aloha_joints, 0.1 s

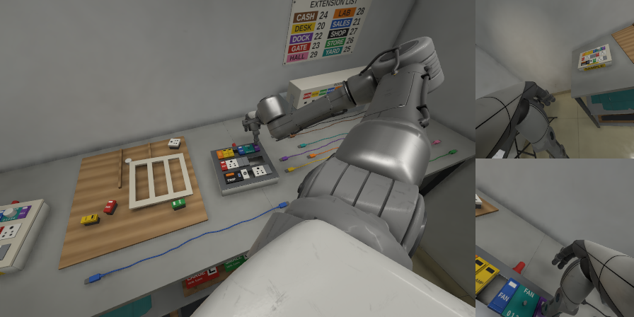R joints -9 97 -33 111 23 -39 100, 470 -644 80, 4 -3 -100, 80 -59 5, 76, tips 11 5 134, 26 97 136, 6 97 135, -11 44 71. L joints 35 137 -59 133 103 -19 18, 405 562 310, 0 0 -100, -100 0 0, 104, tips 9 10 133, 25 -112 135, 6 -113 135, -11 -113 131. Torso joints 783. Base. Head -52 46. Camera 100 -63 643, 42 -55 -72, -79 -61 0
[0.615, 2.399, -1.035, 2.315, 1.792, -0.338, 0.321, 1.00, 0.009, 0.010, 0.133, 0.025, -0.112, 0.135, 0.006, -0.113, 0.135, -0.011, -0.113, 0.131, -0.161, 1.701, -0.578, 1.941, 0.403, -0.685, 1.751, 0.73, 0.011, 0.005, 0.134, 0.026, 0.097, 0.136, 0.006, 0.097, 0.135, -0.011, 0.044, 0.071, 0.783, 0.000, 0.000, 0.000, -0.916, 0.801]

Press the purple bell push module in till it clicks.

[0.610, 2.397, -1.026, 2.315, 1.784, -0.342, 0.333, 1.00, 0.009, 0.010, 0.133, 0.025, -0.112, 0.135, 0.006, -0.113, 0.135, -0.011, -0.113, 0.131, -0.149, 1.646, -0.591, 1.914, 0.370, -0.698, 1.741, 0.72, 0.011, 0.005, 0.134, 0.026, 0.097, 0.136, 0.006, 0.097, 0.135, -0.011, 0.044, 0.071, 0.782, 0.000, 0.000, 0.000, -0.914, 0.801]
